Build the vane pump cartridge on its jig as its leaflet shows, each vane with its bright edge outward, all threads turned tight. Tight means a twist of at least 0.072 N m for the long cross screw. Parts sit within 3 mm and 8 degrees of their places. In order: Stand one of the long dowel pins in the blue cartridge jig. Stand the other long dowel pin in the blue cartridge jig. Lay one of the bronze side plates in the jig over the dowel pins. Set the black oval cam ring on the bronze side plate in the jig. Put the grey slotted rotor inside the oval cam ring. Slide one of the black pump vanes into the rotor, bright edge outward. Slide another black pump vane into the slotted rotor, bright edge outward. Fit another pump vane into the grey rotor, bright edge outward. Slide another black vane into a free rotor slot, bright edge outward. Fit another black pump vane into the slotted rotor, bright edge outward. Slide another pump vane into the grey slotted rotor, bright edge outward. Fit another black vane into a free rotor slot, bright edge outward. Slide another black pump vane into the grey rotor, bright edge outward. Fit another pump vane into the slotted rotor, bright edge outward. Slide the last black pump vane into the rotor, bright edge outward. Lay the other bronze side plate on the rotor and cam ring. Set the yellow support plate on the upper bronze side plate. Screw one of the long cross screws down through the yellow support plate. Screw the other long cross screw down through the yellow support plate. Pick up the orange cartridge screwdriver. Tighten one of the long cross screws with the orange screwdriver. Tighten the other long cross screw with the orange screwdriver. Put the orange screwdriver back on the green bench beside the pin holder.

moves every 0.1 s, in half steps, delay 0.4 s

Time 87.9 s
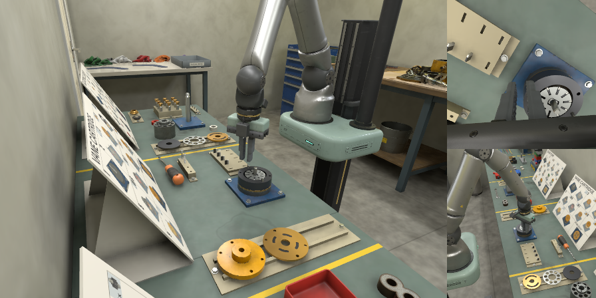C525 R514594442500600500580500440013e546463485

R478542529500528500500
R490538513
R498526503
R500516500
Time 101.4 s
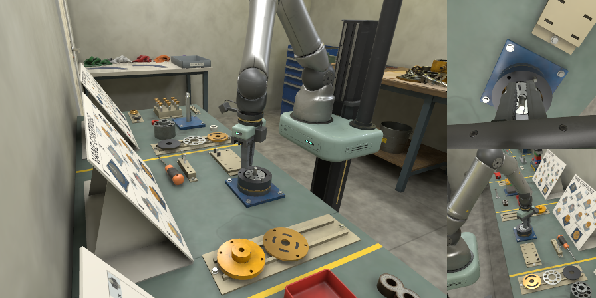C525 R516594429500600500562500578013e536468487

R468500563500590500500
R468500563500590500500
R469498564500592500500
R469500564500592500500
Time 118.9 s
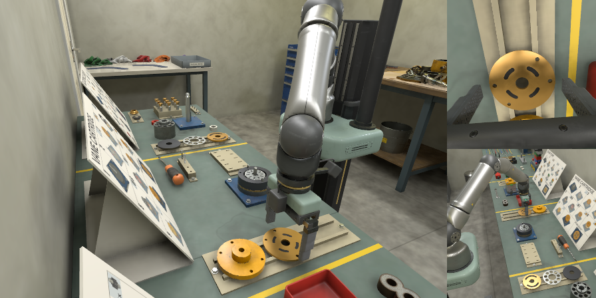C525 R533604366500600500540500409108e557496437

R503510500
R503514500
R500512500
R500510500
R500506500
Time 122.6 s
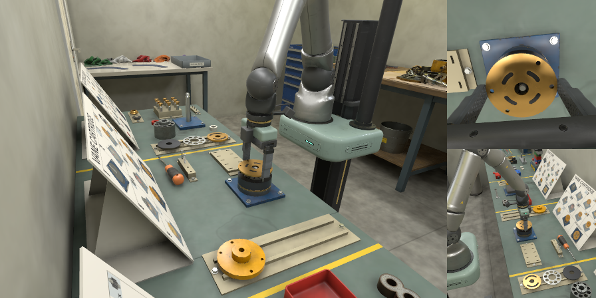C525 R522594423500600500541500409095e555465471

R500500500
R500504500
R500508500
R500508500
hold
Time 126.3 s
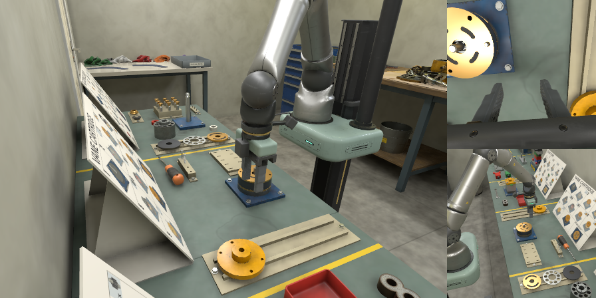C525 R516591393500600501541501409050e551479454

R483512412
R485522424
R489528444
R492528464
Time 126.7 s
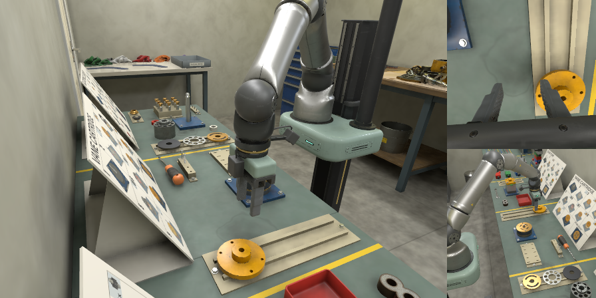C525 R511591371500600501541501409050e548495442

R496520482
R499512494
R500504500
R500502500
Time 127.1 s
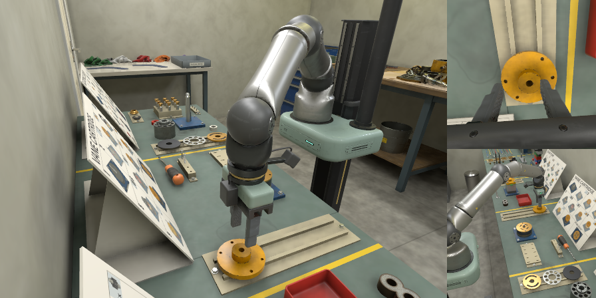C525 R508596356500600501541501409050e546513433

hold
hold
R500504500
R503510500
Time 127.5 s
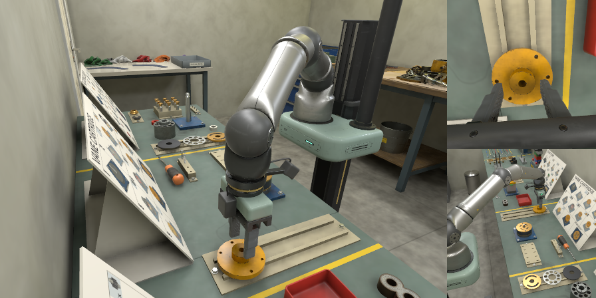C525 R508599355500600500541500409050e546514433

R503516500
R500520500
R500518500
R500512500
R500508500
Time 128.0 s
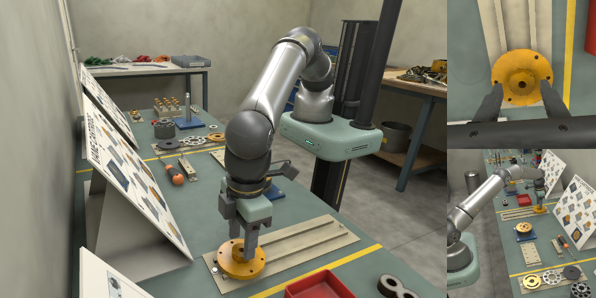C525 R508600355500600500541500409050e546515433

hold
R500502500
R500502500500500500460
R500500500500500500460
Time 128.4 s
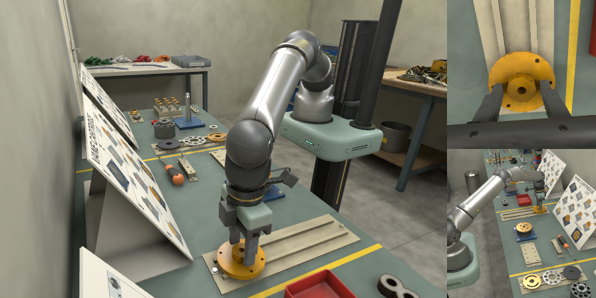C525 R508604355500600500541500409050e546516432

R500500500500500500463
hold
hold
hold
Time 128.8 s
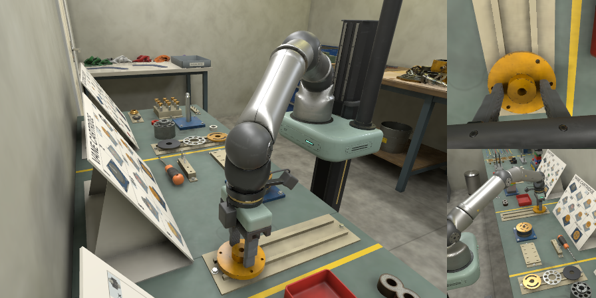C525 R508604355500600500541500409037e546517432

R500490500
R500478503
R502458514
R504444531
R511436553
R513442572
R514456588
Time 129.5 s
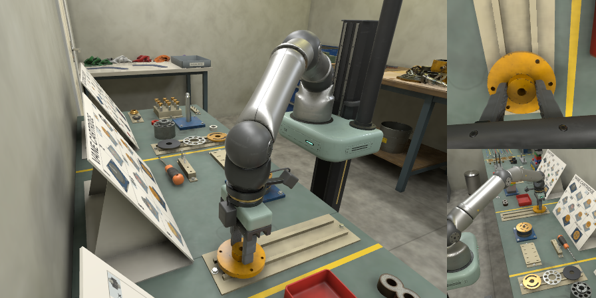C525 R509602356500600500541500409038e546512434

R517472598e507412565
R520484597
R519492599
R519496599
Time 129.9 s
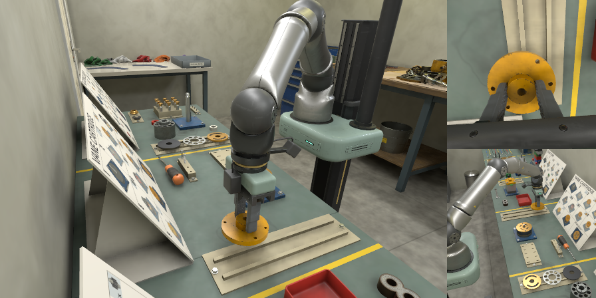C525 R511590369499600500541500409038e549491444

R519496599
R517496598
R517496595
R517494588
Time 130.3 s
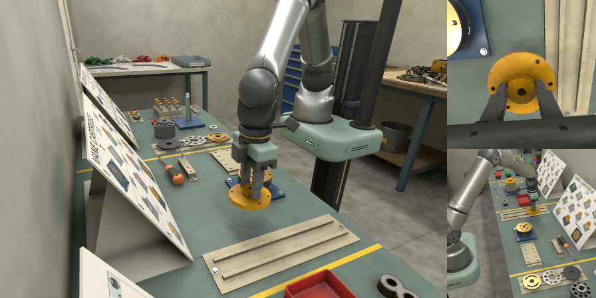C525 R516588391500600500541500409038e551476458

R514496575
R509496554
R505496534
R502496517
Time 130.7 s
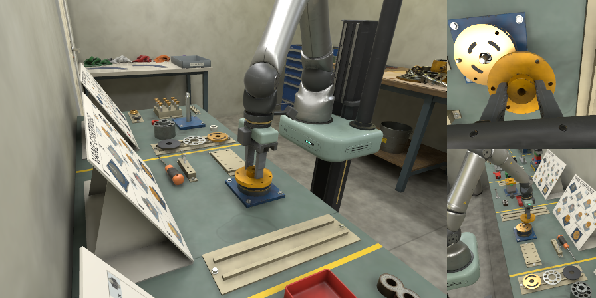C525 R520588412500600500541500409038e555466470

R501498506
hold
hold
hold
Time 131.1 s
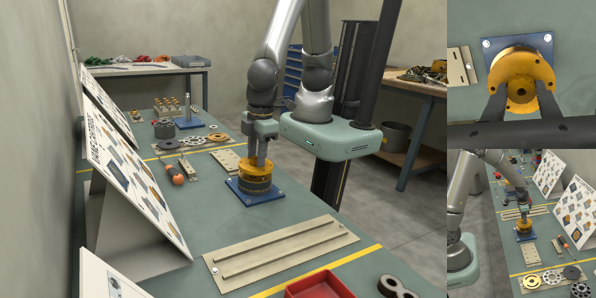C525 R522588423500600500541500409038e556463475

R500498500
R500502500
R500504500
R500506500
R500508500
R500510500
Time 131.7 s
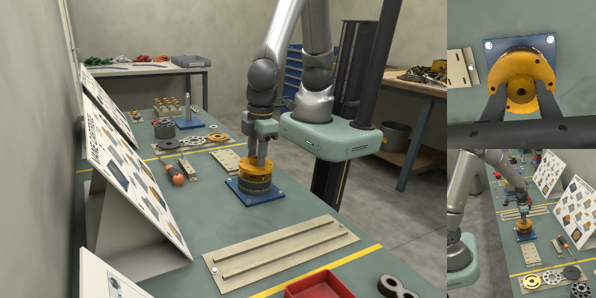C525 R522588423500600500541500409038e556463474

R500508500
R500506500
R500504500
R500504500
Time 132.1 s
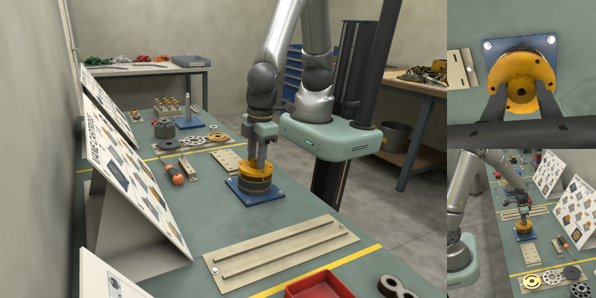C525 R522591423500600500541500409038e555464473

R500502500
hold
hold
R500500500500500500510
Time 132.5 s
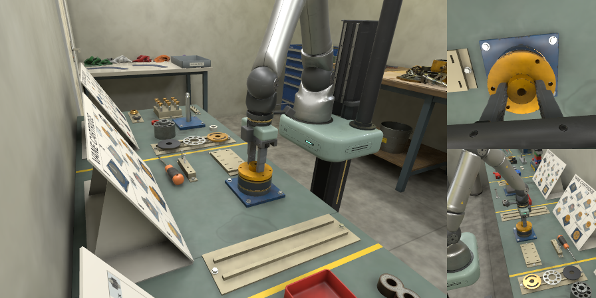C525 R522593423500600500541500409038e554465472

R500500500500500500508
hold
hold
hold
hold
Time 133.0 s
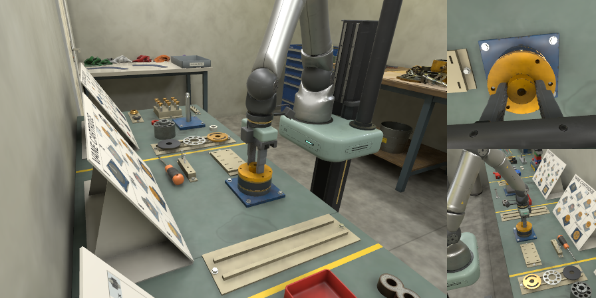C525 R522593423500600500541500409048e554465472

R500492500
R500484500
R500480500
R499484502500498500472
R487490508500486500500
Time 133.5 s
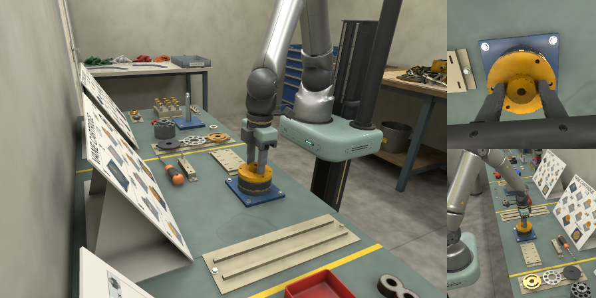C525 R522593423500600500541500409046e555465472

R471498516500468500500
R450500527500446500500
R432500537500428500500
R419500542500414500500
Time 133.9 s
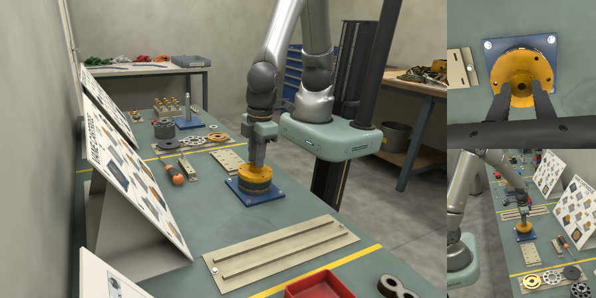C525 R521589424500600500545500411018e555464474

R411500546500406500500
R409500549500402500500
R407500548500400500500
R409500549500400500500
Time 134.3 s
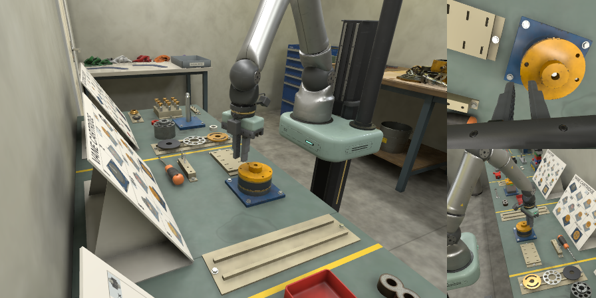C525 R507589431500600500584500446018e546465481

R410502547500402500500
R418508543499412502500
R430516537499424502500
R450526527502444501500
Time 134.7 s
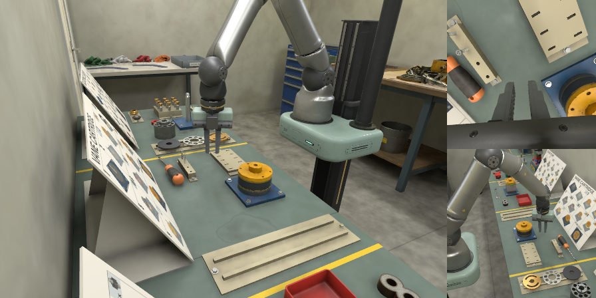C525 R486589443500600500598500519018e532470492

R467534518502464501500
R484530508500482500500
R496522502
R501514498
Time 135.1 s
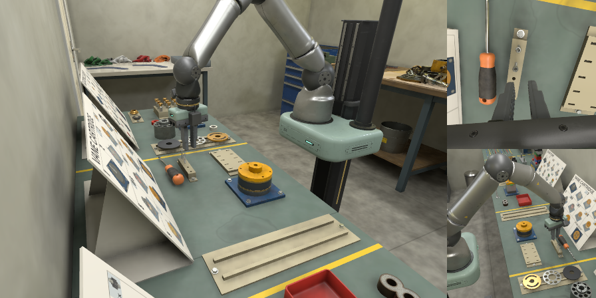C525 R471593452500600500572500569018e521477500

R501508498
hold
R500500500
hold
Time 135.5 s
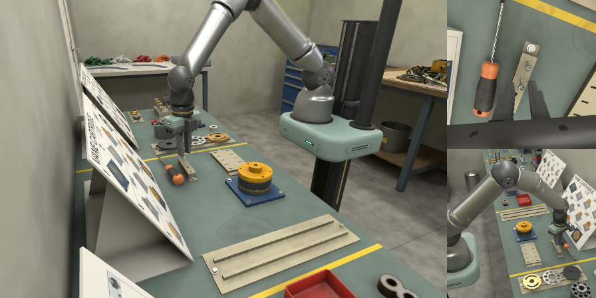C525 R469598452500600500566500575018e518480501

hold
R500500500500500500482
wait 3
R500494500
R500482500
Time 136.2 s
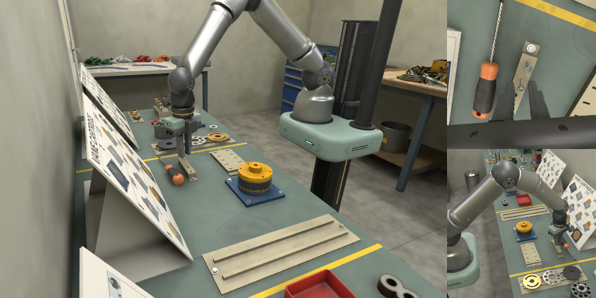C525 R469598453500600500566500575008e517480500

R500464500
R500446500
R508436496500492500500
R522436491500482500500
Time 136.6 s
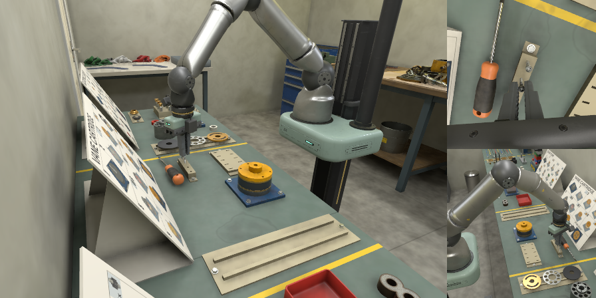C525 R469597453500600500566500575008e518479501

R539446481500466500500
R559462471500448500500
R575480466500434500500
R585492459500426500500
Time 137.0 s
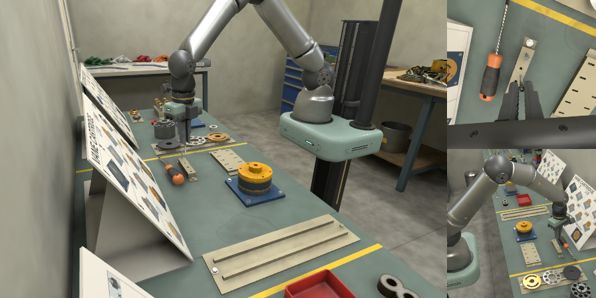C525 R471583451500600500561500579008e525473503

R591498455501422498500
R591500455501420498500
R592500457498420499500
R592500457498420499500
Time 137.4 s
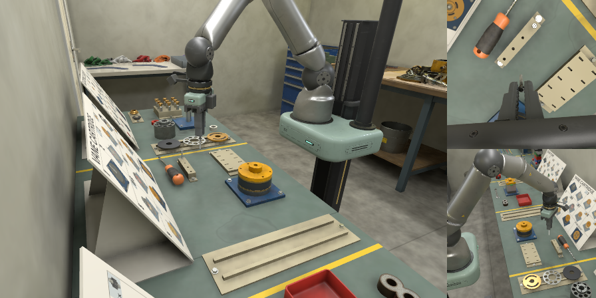C525 R487578444499600500517500598008e531468504

R591500455500420500500
R589502457500420500500
R587500460501424498500
R578500463501434498500
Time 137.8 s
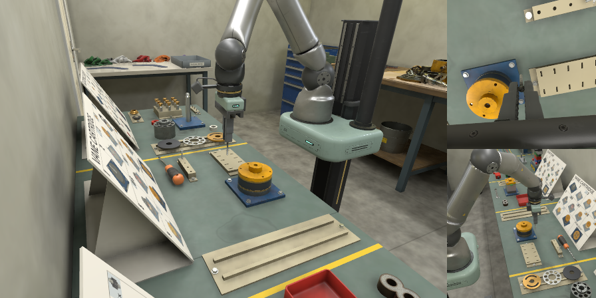C525 R507578433500600500456500590008e534466502

R560508470498448499500
R540518480498464499500
R523520490500478500500
R510516497500492500500
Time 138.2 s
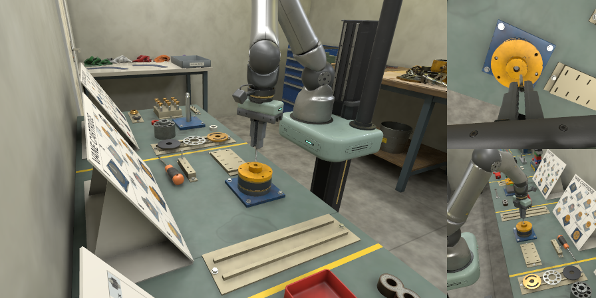C525 R526578424500600501414499551008e533467497

R503508500
hold
hold
hold
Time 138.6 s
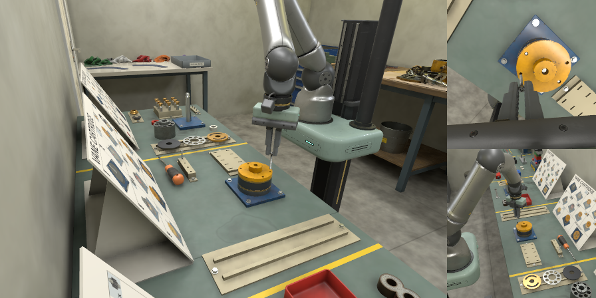C525 R532582421500600500406500534008e531469494

R497504500
R497506500
R499508502
R500510500
R500508500
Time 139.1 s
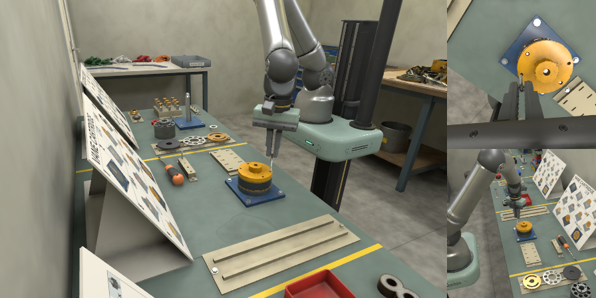C525 R532582421500600500406500534008e531470494

hold
hold
hold
R500508500
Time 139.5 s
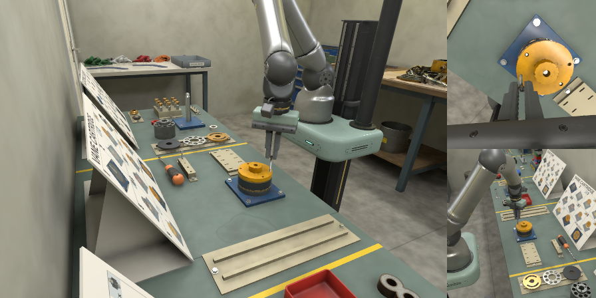C525 R532584421500600500406500534008e530471493

R500518500500498500500
R500528500
R500534500
R500532500500498500500
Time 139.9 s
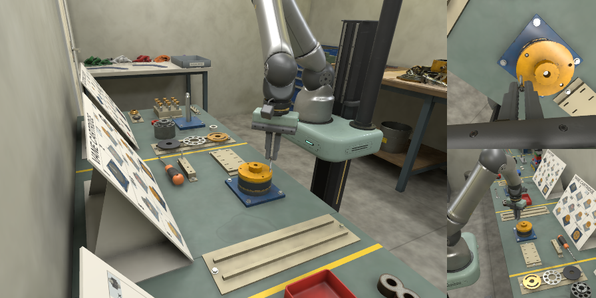C525 R532585421500600500406500534008e530471492

R501524498
R500516500
R500508500
R499502502
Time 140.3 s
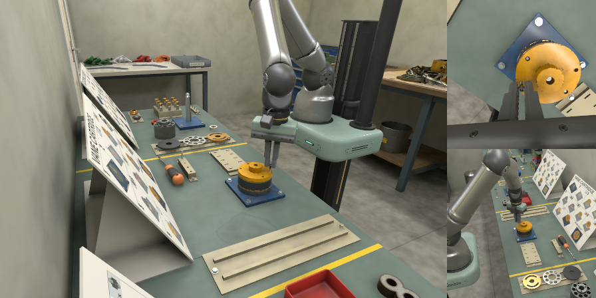C525 R532592421500600500406500533008e527474489

hold
hold
R499502502500544500500
R499502502500590500500
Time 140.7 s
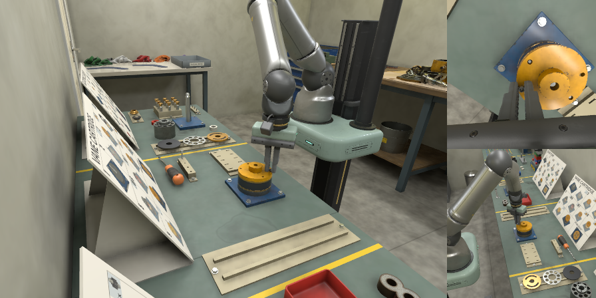C525 R532594421500600500405500533008e526475488

R499502502502606501500
R499502502502606501500
R499502502502606501500
R499500502502606501500
R500500500500604500500
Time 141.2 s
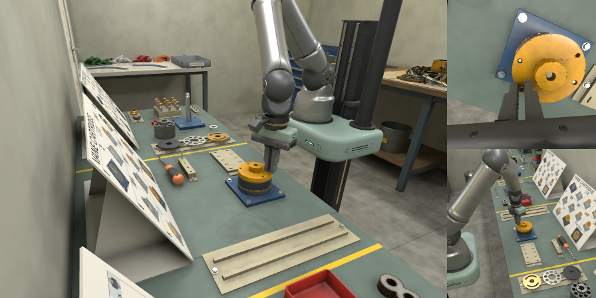C525 R532594421500600500436500577008e532472485

R500500500500604500500
R500500500502604501500
R500500500500606500500
R498500499500604500500
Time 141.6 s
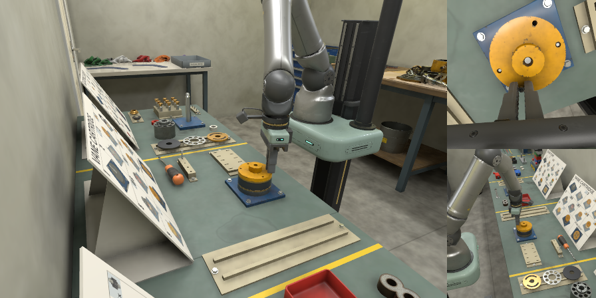C525 R532594421500600500512500599008e540468481

R498500499500604500500
R498500499500604500500
R498500499500604500500
R498500499500606500500
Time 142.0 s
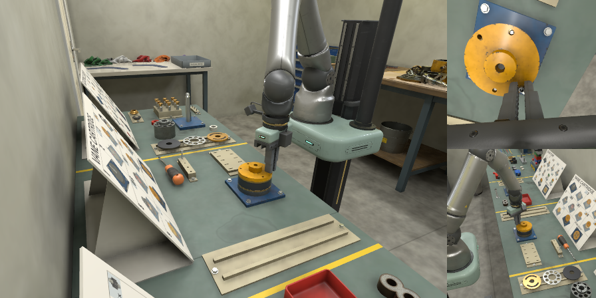C525 R532594421500600500580500560008e547466477

R498500499500606500500
R497500498502604501500
R497500498502604501500
R497500498499604502500
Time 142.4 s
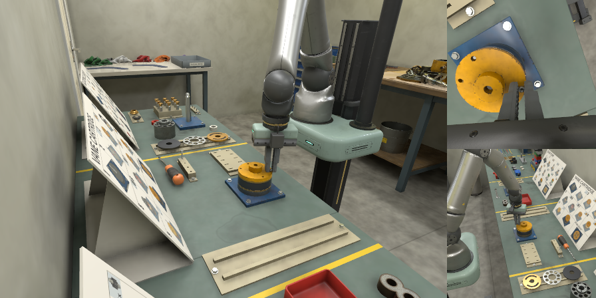C525 R532594421500600500598500483008e554464474

R497500498499606502500
R496500499499604502500
R496500499499604502500
R496500499500604500500
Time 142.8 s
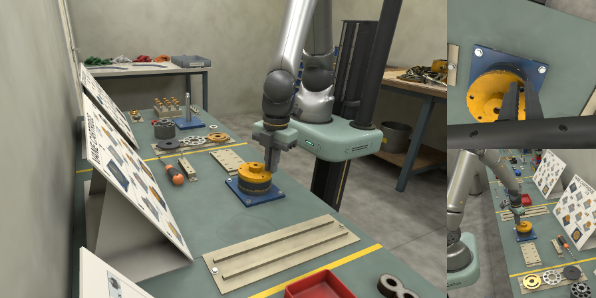C525 R533594421500600500555500417008e560464470

R496500499502606501500
R496500499502606501500
R497500500500604503500
R497500500500604503500
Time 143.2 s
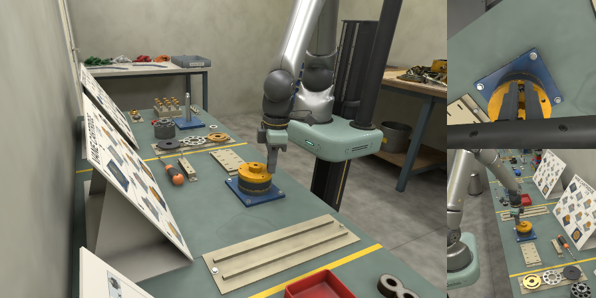C525 R533594421501600500478500403008e566464466

R496500502500604500500
R496500502500604500500
R497500500502604501500
R497500500502604501500
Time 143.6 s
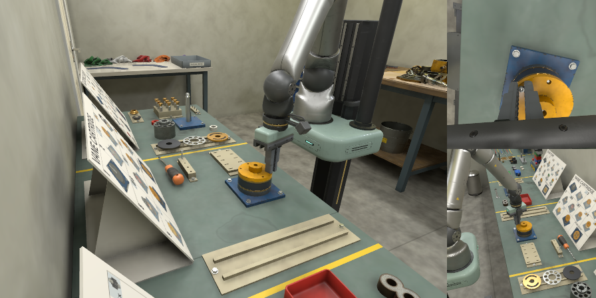C525 R533594421500600500409500458008e572465462

R499500502502598501500
R499500502502560501500
R499500502502520501500
hold
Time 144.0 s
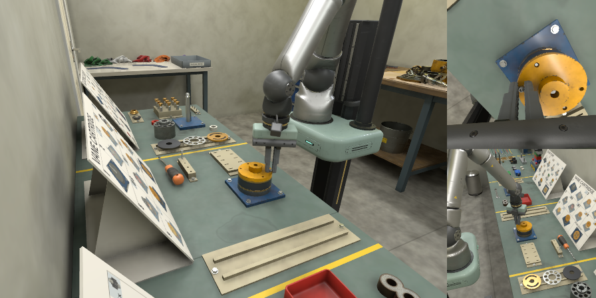C525 R532594421501600500404501528008e579467458

hold
R499500502500498500510
R499500502500498500505
hold
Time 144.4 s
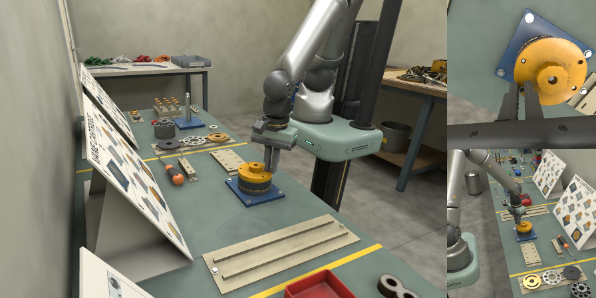C525 R532594421500600500415500553008e581468457

hold
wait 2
R500500500500492500500
R500500500500456500500
R500500500500416500500
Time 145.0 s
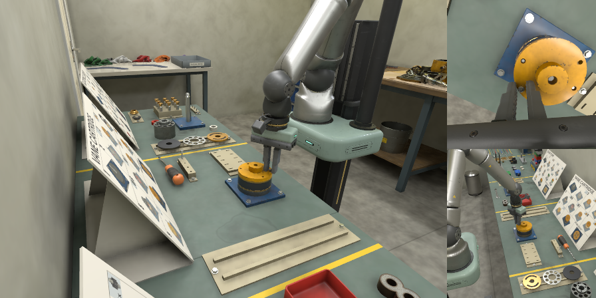C525 R532594421500600500415500552013e581468457

R500500500500398500500
R500500500500396500500
R500500500500396500500
R500500500500396500500
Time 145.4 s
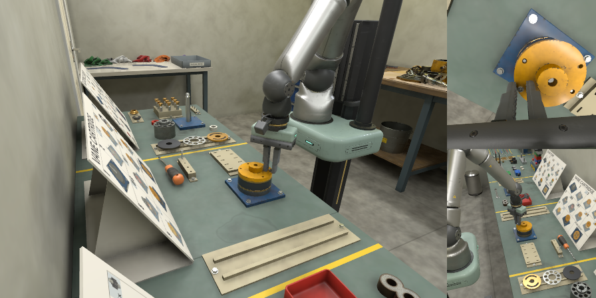C525 R532594421500600500405500531013e578467459

R500500500498396499500
R500500500498398499500
R500500500500398500500
R500500500500396500500
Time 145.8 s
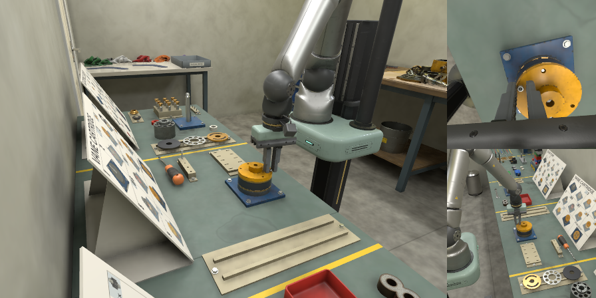C525 R532594421500600501412500452013e572465463

R500500500500396500500
R500500500500396500500
R500500500500396500500
R500500500500398500500
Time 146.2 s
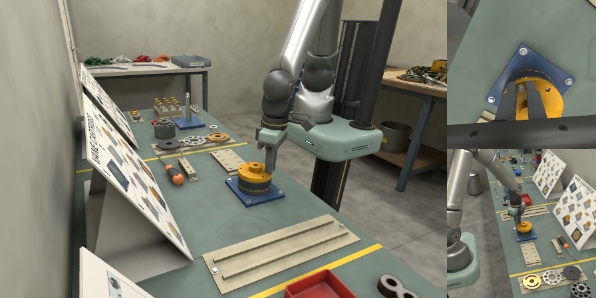C525 R532594421500600500474500404013e565464467

R502500501500398500500
R502500501500396500500
R500500500500396500500
R500500500500396500500
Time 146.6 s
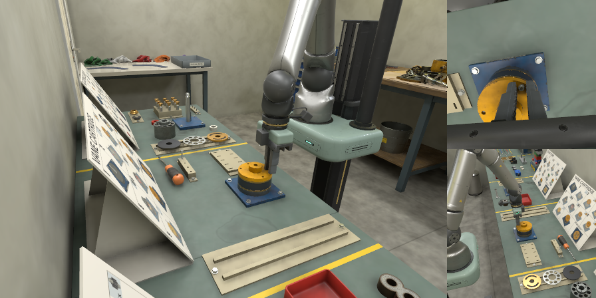C525 R532594421500600500551500414013e559464470

R500500500500396500500
R500500500500398500500
R500500500500398500500
R500500500500396500500
